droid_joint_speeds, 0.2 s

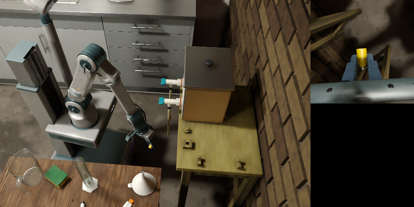R joints 2 18 -9 137 -145 -6 -106, 469 -72 684, 35 -5 -93, -82 46 -33, 18. Torso joints 291. Base. Camera 696 -789 2021, -16 58 -80, 97 25 -2

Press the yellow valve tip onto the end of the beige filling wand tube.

[0.12, 0.74, 0.70, 0.26, 0.16, 1.55, -0.61, 1.00, -0.005, 0.000, 0.000, 0.00]
